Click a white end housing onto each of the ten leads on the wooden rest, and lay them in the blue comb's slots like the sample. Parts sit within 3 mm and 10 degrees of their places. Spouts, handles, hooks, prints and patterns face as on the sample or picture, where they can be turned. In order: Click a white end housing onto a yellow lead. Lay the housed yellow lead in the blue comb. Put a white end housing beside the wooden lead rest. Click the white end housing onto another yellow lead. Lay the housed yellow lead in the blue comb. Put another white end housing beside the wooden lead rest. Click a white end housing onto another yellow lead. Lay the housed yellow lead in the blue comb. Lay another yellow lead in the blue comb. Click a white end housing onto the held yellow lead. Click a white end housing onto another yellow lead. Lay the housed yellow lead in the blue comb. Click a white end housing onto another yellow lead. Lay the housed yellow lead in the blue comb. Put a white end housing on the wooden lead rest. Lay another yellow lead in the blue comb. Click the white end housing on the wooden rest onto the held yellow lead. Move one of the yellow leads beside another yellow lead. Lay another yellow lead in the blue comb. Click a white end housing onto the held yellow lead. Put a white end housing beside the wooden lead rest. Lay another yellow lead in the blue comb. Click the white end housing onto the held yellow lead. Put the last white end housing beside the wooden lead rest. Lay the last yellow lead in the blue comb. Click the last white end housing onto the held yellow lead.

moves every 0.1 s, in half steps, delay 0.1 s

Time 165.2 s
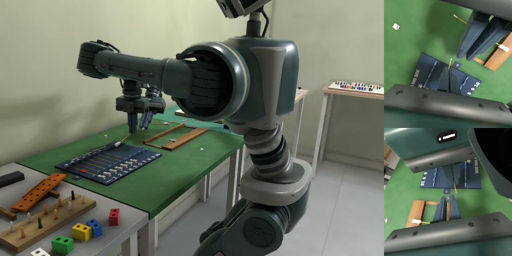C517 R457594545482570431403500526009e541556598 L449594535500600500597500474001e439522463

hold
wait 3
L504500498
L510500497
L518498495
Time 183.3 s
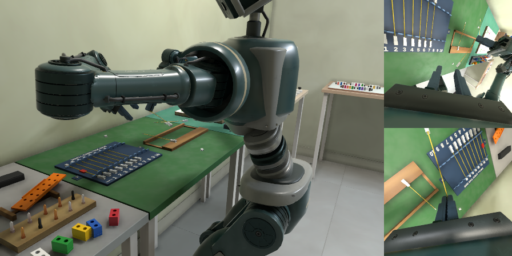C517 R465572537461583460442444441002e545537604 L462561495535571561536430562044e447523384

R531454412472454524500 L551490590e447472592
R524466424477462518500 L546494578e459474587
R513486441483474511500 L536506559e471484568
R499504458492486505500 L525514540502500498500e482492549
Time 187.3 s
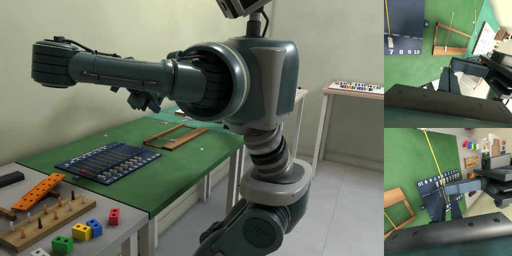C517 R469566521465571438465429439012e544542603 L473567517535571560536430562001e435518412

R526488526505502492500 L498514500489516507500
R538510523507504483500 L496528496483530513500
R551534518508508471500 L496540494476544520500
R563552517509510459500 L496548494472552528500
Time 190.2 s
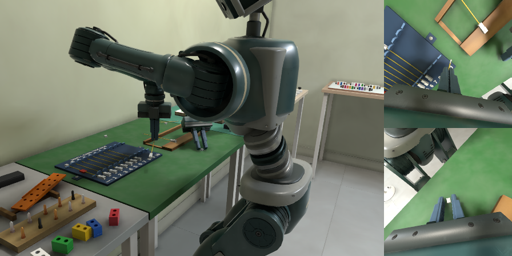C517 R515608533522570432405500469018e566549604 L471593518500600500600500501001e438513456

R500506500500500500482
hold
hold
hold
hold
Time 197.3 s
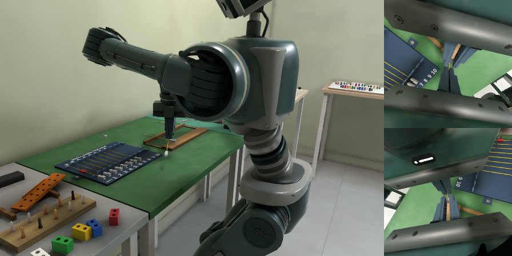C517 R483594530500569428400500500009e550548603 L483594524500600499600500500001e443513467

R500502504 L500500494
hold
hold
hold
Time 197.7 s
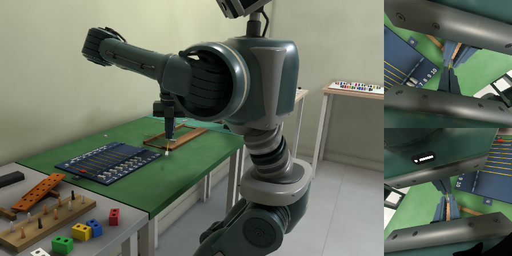C517 R483594530500569428400500500009e550548603 L483594524500600500600500501001e442513467

R500500506502500500510
hold
hold
hold
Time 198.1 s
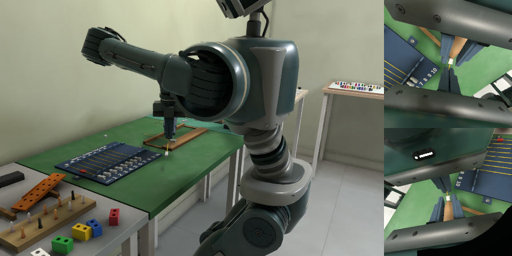C517 R483594531500570428400500500019e551548603 L483594523500600500600500501001e442513466

R500500502
R500500504
R499500512 L496500500500498500500
R498500522 L488502499500494500500
R500500528 L468504500500480500500
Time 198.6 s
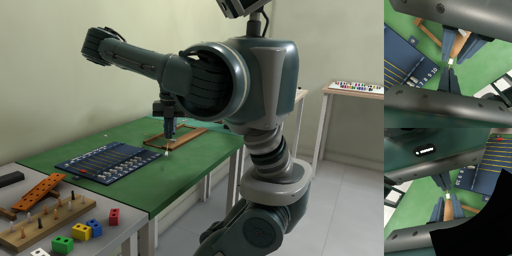C517 R483594533500570428400500500019e551548603 L482594523500600500600500503001e442513466

R500500528 L438506499500462500500
R500500522 L412506499500446500500
R499500514 L390508498500432500500e481502456
R500500506 L382508497500426500500e483502459
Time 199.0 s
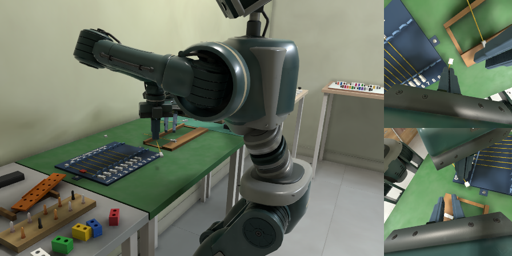C517 R483594538500570428400500500019e553547604 L465595523500600500592500539001e438514458

R500500502 L380508497500424502500e487504465
L388510497500428502500
L398510498500436502500
L424506498500454502500
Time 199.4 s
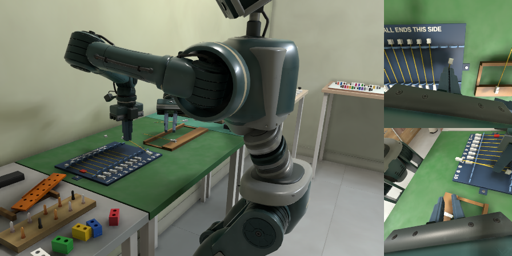C517 R483594538500570428400500500019e553547604 L441597522500600500561500579001e436517452

L454502498500472502500
L480500500500488500500
L494500502500496500500
hold
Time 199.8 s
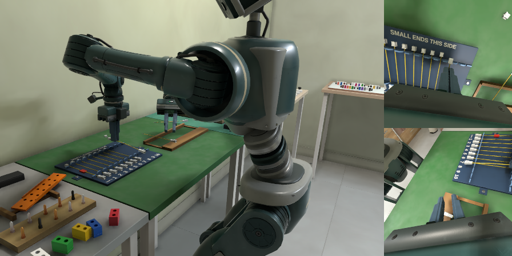C517 R483594538500570428400500500019e553547604 L435597522500600500549500587001e435518452

hold
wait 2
R500502504 L500504500
R499502514504504500500 L500508500
R495504534510508501500 L502520500
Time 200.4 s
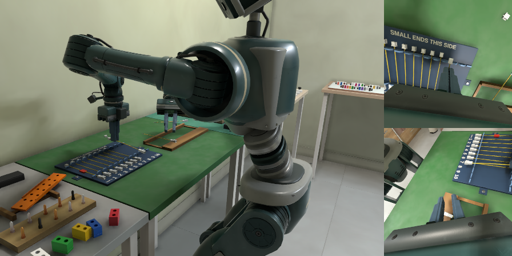C517 R483594540500571429400500501019e554547604 L435598522500600500549500587001e435518452

R492506552516512499500 L502528500
R491508567520516498500 L502534500
R490510577524520498500 L500532500e501510508
R490510581524520498500 L500524500e502506506
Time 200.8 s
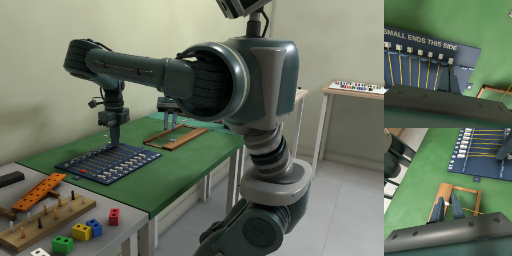C517 R482596553493580440401500512019e557544605 L435604522500600499549500587001e435521453

R490510583524520496521 L500512500502500500511
R490510581524520496500 L500506500
R488510583527522494500
R490510581525520492500e496482502
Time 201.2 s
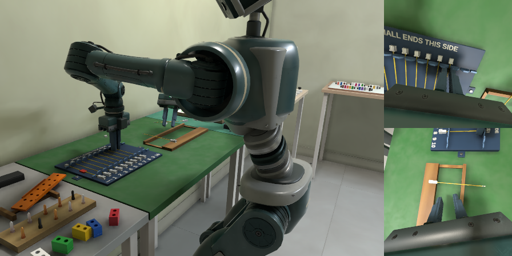C517 R479598570488589457404500527039e560540606 L435606522500600500549500587011e435522453

R488510581525520492500e494484502
R488510581525520492500e492486501 L500498500
R490512583523520492500 L500490500
R488508583523520490500 L498470500
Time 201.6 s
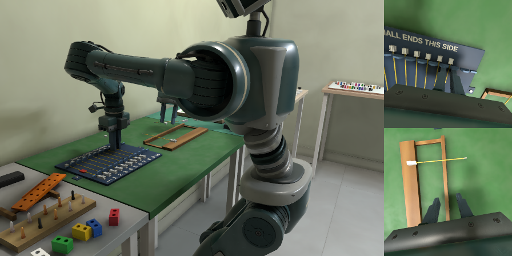C517 R477600588489596475409500541040e558537606 L435605522500600500550500587012e435521453

R490510581523520488500 L500454502
R490510581523520488500 L508460507
R490510579521520488500 L517476513498500500528
R490508571519518489500 L540490531
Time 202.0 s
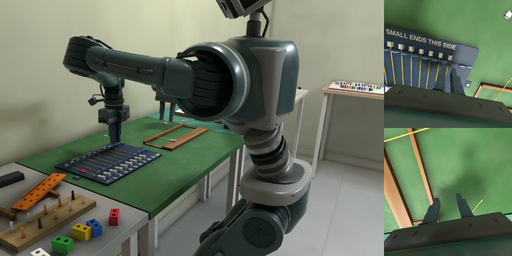C517 R475602603494599490415501552040e552537605 L436598523500600500549500587012e436518453

R491506560517514491500 L562496551500500500500e520496554
R495506538510510495500 L583500565e529496568
R498504520506506496500 L593498575e538500579
L596500578e546506584
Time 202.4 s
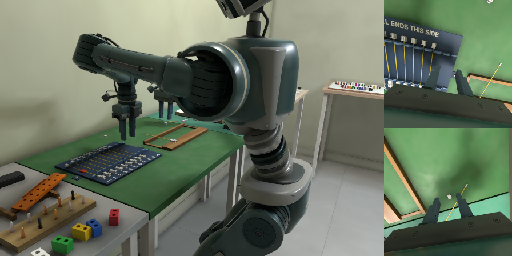C517 R474603614499600499420500560040e548536604 L450597534500600500549500587040e442517467

L594500575
L587500569502502500500
L574500560
L547500538
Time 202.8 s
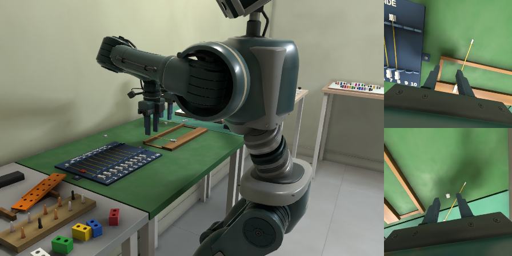C517 R474603614500600500420500561040e548536605 L470597551500600500550500587040e452520482

L527500520500500500500
L507500509
L502500502
hold
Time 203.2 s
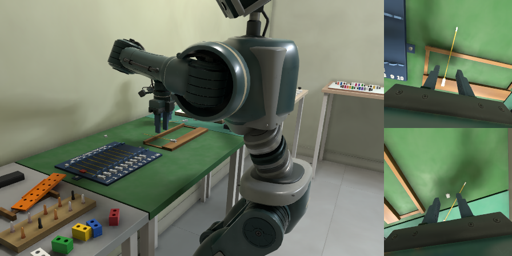C517 R474603614500600500420500560040e548536604 L474597553500600500550500587040e455521485

hold
hold
R500502502500500500478 L494500504
R502506502500502500500 L485502507500500500472
R502516502 L469508518
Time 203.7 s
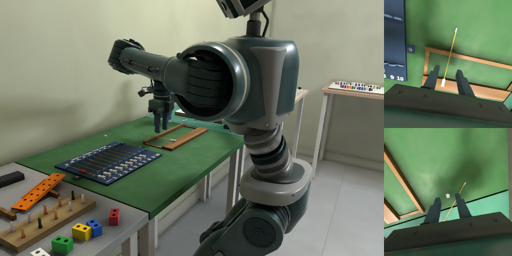C517 R474603615500600500421500561026e548536604 L473597554500600500550500587035e455521485

R504524502500502500500 L452514526e511518513
R502528502 L448524528
R500526500500502500500 L452530526500500500500
R500518500 L467530517
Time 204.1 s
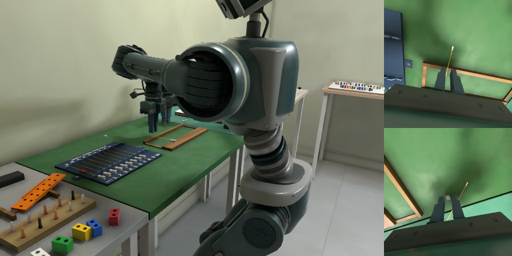C517 R474609615500600500422500562018e547539604 L462603560501600500550500587012e457527488

R500510500500500500482 L483524509
R500504500 L496514504
hold
hold
